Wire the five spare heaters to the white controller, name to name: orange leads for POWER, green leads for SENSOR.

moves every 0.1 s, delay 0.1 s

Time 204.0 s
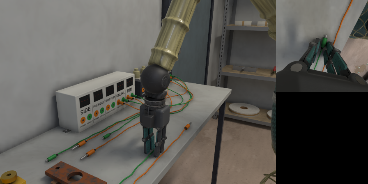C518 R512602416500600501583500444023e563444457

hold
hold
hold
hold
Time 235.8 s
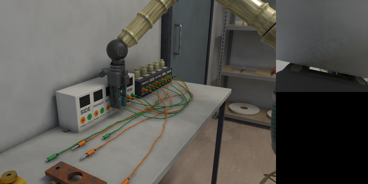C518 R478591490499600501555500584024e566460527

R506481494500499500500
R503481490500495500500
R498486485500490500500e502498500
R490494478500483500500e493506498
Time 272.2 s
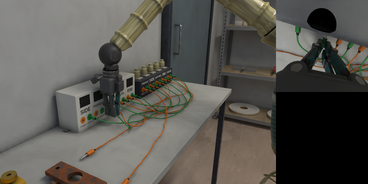C518 R473592470499600501554500584011e558459510

R496500503
R495500504
R495499504
R495499503
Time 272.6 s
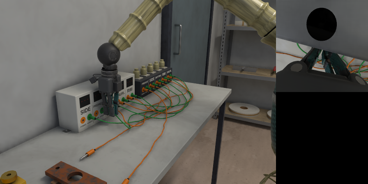C518 R471592471498600501554500584011e557460510

R494500504
R496501504500500500500
R496500503
R495500503
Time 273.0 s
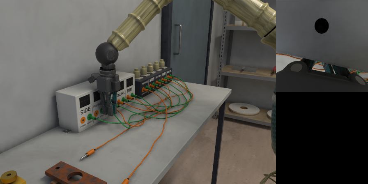C518 R470592472499600501554500584011e557461511

R494500504
R494500504
R493500504
R492500505e499503502
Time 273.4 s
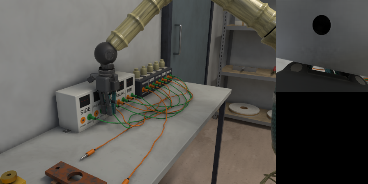C518 R469592473500600500554500584011e556462511

R493500505e499502502
R493500505e499501501
R492501505e499501500
R491501506e500501499
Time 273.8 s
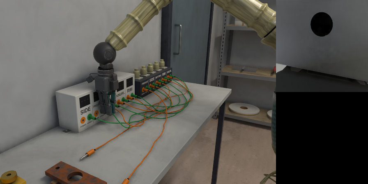C518 R468592473501600500554500584011e556463512

R490501506e500501499
R499501500500500501500e500498499
R499501500501500501500
hold
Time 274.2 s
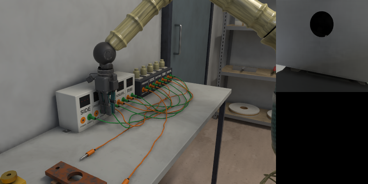C518 R468592473500600500554500584011e556463512

hold
hold
hold
R499501500501500502500
R500501500
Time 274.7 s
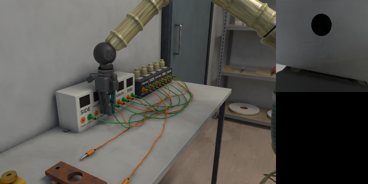C518 R468592473500600501554500584011e556462511

hold
R500500500500500500500
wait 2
R500500500500500500513
R499500500
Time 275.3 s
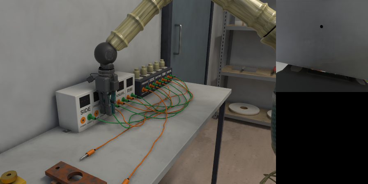C518 R468592473499600501554500584011e556462511

hold
R500499500
R501497499
R501495499
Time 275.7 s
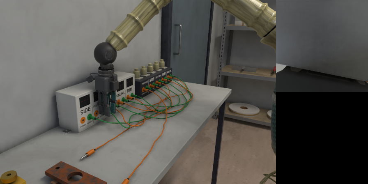C518 R468592473499600501554500584024e556462511

R503488497
R505481495500499500532
R505479491500496500500
R503483486500492500500
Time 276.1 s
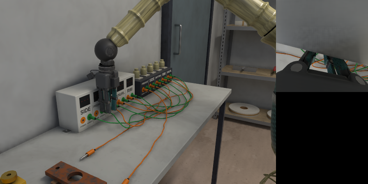C518 R469587472499600501554500584030e558458511

R499491478500484500500e499502499
R495497471500477500500e492509499
R493500465500472500500e488513496
R492501461500469500500e485515493
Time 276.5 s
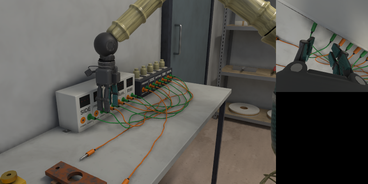C518 R469583463498600501533500594056e558458510

R492501459500468500500e485516492
R492500460500468500500e485516492
R492500460499468500500e485517491
R493500460499468500500e484517489
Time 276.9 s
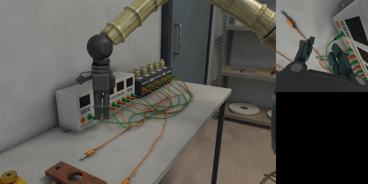C518 R466583446498600500486499599056e552465506

R492500460500468500500e484518487
R492501460500469500500e484519486
R493502464500471500500e486517486
R494502469499475500500e488515488
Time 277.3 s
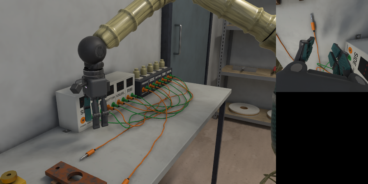C518 R464583428499600499441500581056e545473500

R496507476499481500500e489515490
R497512483500487501500e491514492
R499515492500493501500
R500514498
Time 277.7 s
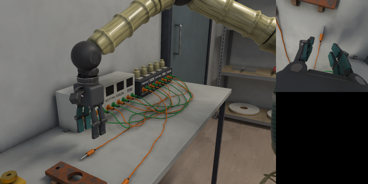C518 R462586418499600499420500560056e541479495

R500510500
R500507500
hold
hold
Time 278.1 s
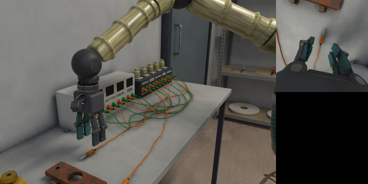C518 R462591417499600499419500558056e539482495

hold
hold
R503508500500499500469
R505517500
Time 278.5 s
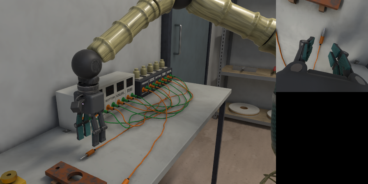C518 R462591417498600499419500558055e539482495

R504522500
R502522500
R501517501e495511501
R500510501500499500500
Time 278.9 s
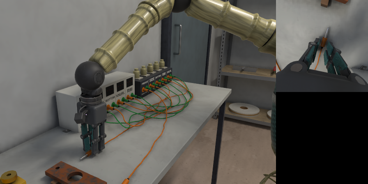C518 R463600417499600499418500557025e538485494

R500504500
R500502500500500500500
hold
R500502500500500500490
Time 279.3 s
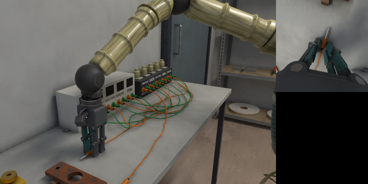C518 R463601417499600499418500557025e537487494

R500502500500500500490
R500502500500500500490
R500502500500500501493
R500502500500500501493
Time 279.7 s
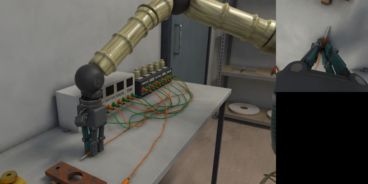C518 R463602417499600499418500557013e537487494

R500502500500500500494
hold
hold
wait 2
R500492500
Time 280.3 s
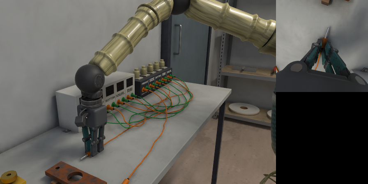C518 R463602417499600499418500557012e537487494

R500481500
R500467501500502500500
R501460502500504500500e510480505
R501465504500509500500
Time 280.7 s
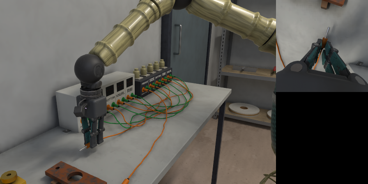C518 R463592418499600499419500559012e539482495

R503477507500516500500
R504488511500523500500
R505495514500529500500e509485501
R506499516500533500500
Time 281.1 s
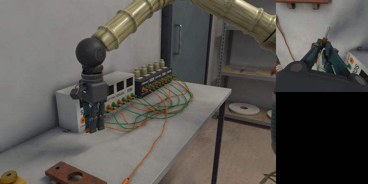C518 R465583421498600499438499579012e544473496

R506500516500534500500
R507499516500534500500
R506499516500534500500e510483495
R506500516500534500500e509485495
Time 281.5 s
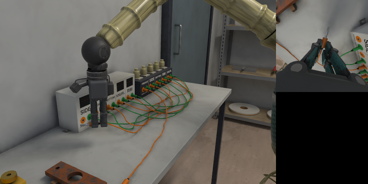C518 R467583429498600500485500599012e548466495

R506500516500534500500e509485492
R506499515500532500500e509485491
R506500513500529500500e507487491
R502504512500523500500e503493492
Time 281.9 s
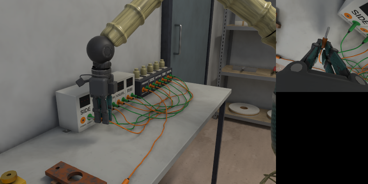C518 R470583435498600500534500594012e552459492

R498511512500517499500e498500494
R492519511500510500500e491510497
R487523511501504500500e487517501
R486518511e489517503
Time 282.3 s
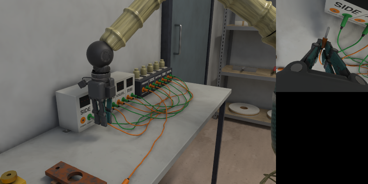C518 R468589440499600501554500584012e552459490

R486508510e494511503
R490500507
R495499503
R498500501
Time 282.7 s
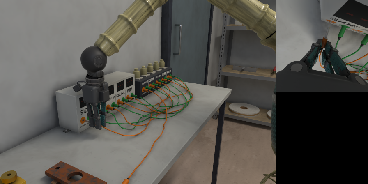C518 R462592444499600501554500584012e548465491

hold
hold
hold
R499500500
R498501502499500500500
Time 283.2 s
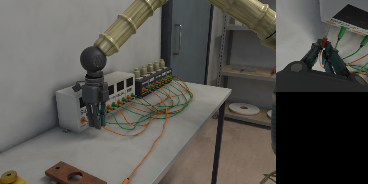C518 R462592444499600501554500584012e548465491

R497501503
R496500504
R496500503
R495500503
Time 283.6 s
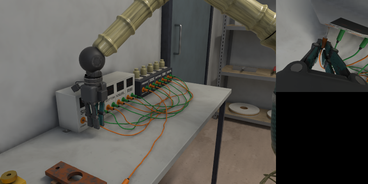C518 R460593446499600500554500584012e547466492

R495500503
R495499503
R495500503
R496500503
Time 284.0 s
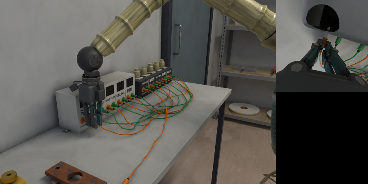C518 R458593447499600501555500584012e547467492

R496500503
R495500504
R494500504
R494500504
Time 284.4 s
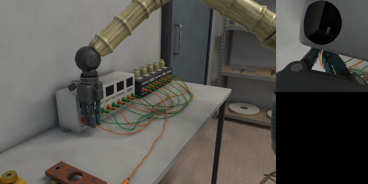C518 R457593448498600501554500584012e546468493

R493500505500500500500
R491499506
R490499506
R489499507
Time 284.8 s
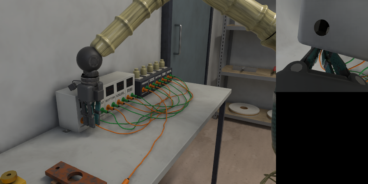C518 R456593448495600501554501584012e546467492

R499501501500500500500
R499500500499500498500
hold
hold
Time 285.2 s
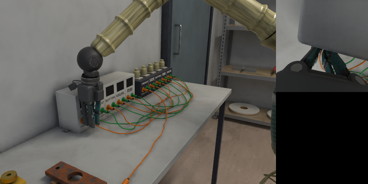C518 R456593448496600501555501584012e547466491

hold
hold
R499501501500500499500
R500500500500500498500
R501500500
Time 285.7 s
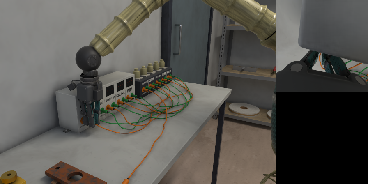C518 R456593448497600501555501584012e546468492

hold
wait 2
R499501501
R498501502
R497501503
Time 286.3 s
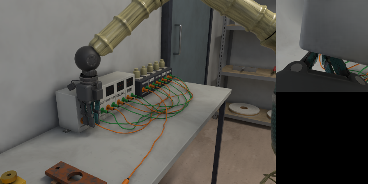C518 R456592448498600501554500584012e546468492

R496501503
R494501504
R493501505
R493501505
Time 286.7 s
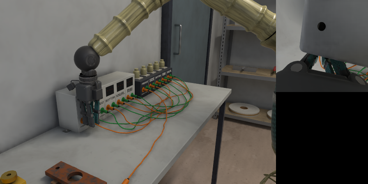C518 R456592449499600501555500584012e546469492

R493501505
R493501505
R493501505
R493501505
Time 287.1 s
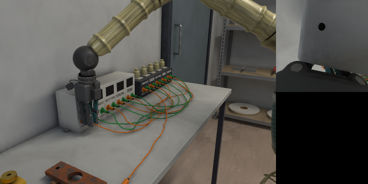C518 R454592449498600501555500584012e545469492

R493501506
R492501506
R492501506
R491501507500500500500
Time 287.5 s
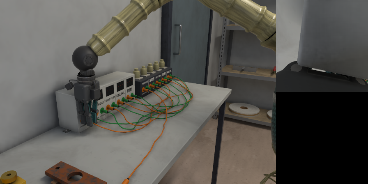C518 R453592450498600501554500584012e545470493

R490500508
R489500508
R488500509
R499502501
hold
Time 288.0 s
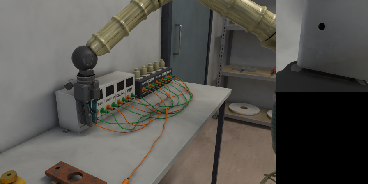C518 R453592450499600500554500584013e545470493

R500502500
hold
hold
R500502500
R501502500
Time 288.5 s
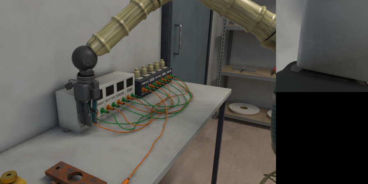C518 R453592450498600501554500584012e545469492

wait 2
R500502500500500500512
hold
R500501500
R500500500
R500499500
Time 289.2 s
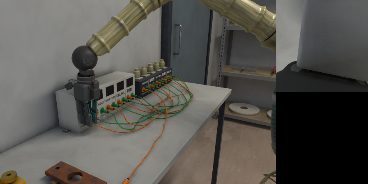C518 R453592450498600501554500584020e545469492

R501496499500500500531
R504487497
R507479494500499500500
R511479489500495500500
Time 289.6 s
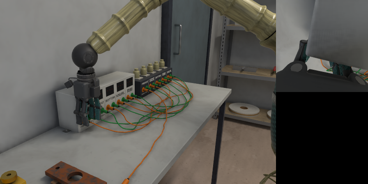C518 R454589449498600501554500584055e546468492

R512485481500488500500e506491500
R515494470500480499500e502496499
R518498461500473499500e500499496
R521499455500468500500e499500494
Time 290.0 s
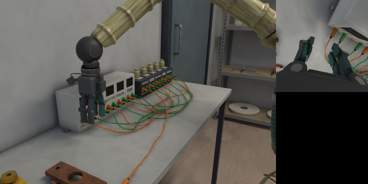C518 R460584439498600500533500594056e549463492

R522500453500467500500e497502493
R522500452500466500500
R522500452500466499500
R522500452499466499500
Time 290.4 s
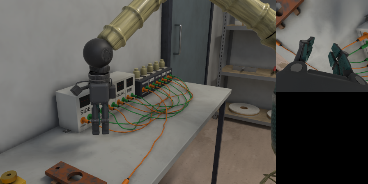C518 R471584419498600500483500599056e548463488

R522500452499466500500e493509492
R523501452499466500500e492510490
R522500453500466500500e491510487
R521500454500467500500
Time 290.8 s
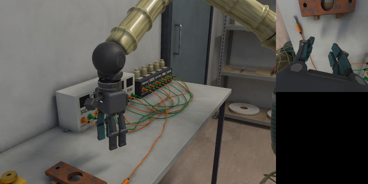C518 R481584399499600499436500577056e546466483

R520502458500470499500
R516506467499476499500
R511510476499483500500
R507515487499491500500e493512494
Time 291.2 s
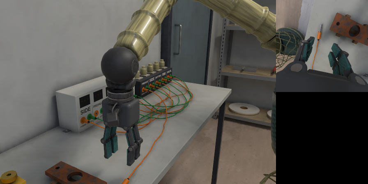C518 R489585382500600499410500545056e542470476

R503516496e494511498
R500512500500500500500e496507499
R500507500
hold
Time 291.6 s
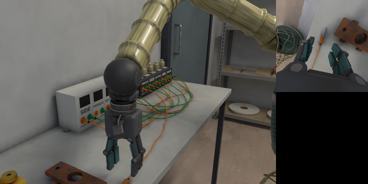C518 R490591380500600498408500540056e540474474

R500501500
hold
hold
R502507501500500500469
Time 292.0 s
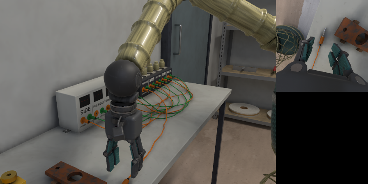C518 R490592380499600498408500540056e540475473

R504516501
R504520501
R503519501500501500500
R502515501
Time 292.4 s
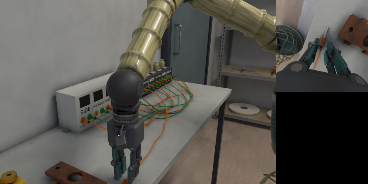C518 R492598381500600499408500540025e539477472

R501511500
R500507500
R500506500e498506501
R500506500500500500490
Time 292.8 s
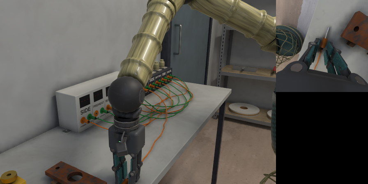C518 R492602381499600499409500541025e538478471

R500506500499500500490
R500506500499500500490
R500506500499500500492
R500506500499500500486
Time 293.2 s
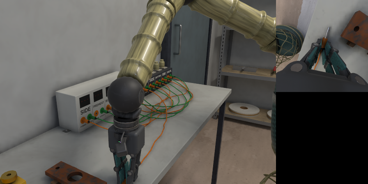C518 R492602381500600499409500541013e538479471

hold
hold
hold
R500495499
R500483500
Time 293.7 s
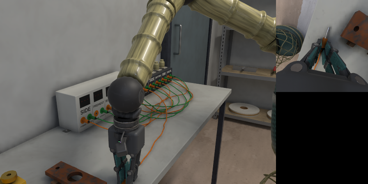C518 R492602381500600499409500541012e538479472

R500467502500501500500e509483509
R500458505500503500500e512478512
R498464513500509500500e513478513
R497476521500515500500e513480515
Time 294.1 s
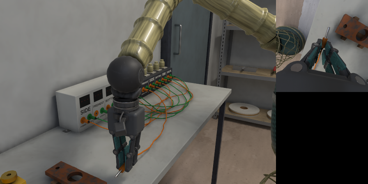C518 R492588383499600498410500544012e541472475

R496488533500522500500e512483518
R495495542500528500500
R495500547500531499500
R495500548501532499500
